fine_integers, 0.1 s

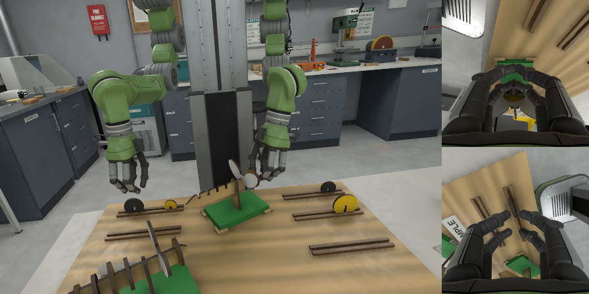R 415 -279 105, 0 0 -100, -96 29 0, 13, tips 19 -15 147, 18 15 147, -18 14 146, -18 -14 147. L 421 70 95, 11 -27 -95, 92 39 0, 0, tips 18 6 143, 18 -4 143, -18 -10 146, -18 6 146. Base. Camera 1011 -63 442, -92 4 -39, 7 99 -8
41519,-27904,10494,18660,-25246,-15,1321,1858,-1460,14695,1842,1462,14695,-1842,1396,14650,-1842,-1384,14668,42130,6990,9532,15939,23995,-2433,0,1840,584,14319,1842,-406,14296,-1842,-974,14600,-1842,581,14608,0,0,0

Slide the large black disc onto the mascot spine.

41510,-28330,9845,19877,-24292,-27,1921,1858,-1772,14693,1842,1796,14694,-1842,1824,14712,-1842,-1823,14686,42120,7006,9547,15943,23991,-2434,0,1840,536,14269,1842,-209,14249,-1842,22,14151,-1842,-469,14109,5,8,1
